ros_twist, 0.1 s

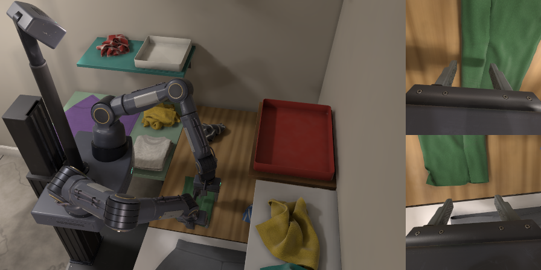R 488 -104 827, 6 29 -95, 100 -6 5, 80. L 512 59 792, 2 1 -100, -100 6 -2, 62. Base. Camera 681 -927 2154, -13 70 -70, 99 16 -2

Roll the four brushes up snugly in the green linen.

right_twist: {linear: {x: 0.025, y: -0.074, z: 0.012}, angular: {x: 0.35, y: 0.07, z: 0.08}}
right_gripper: {position: 0.085}
left_twist: {linear: {x: 0.003, y: -0.010, z: -0.065}, angular: {x: -0.05, y: 0.11, z: -0.01}}
left_gripper: {position: 0.062}
cmd_vel: {linear: {x: 0.000, y: 0.000}, angular: {z: 0.00}}
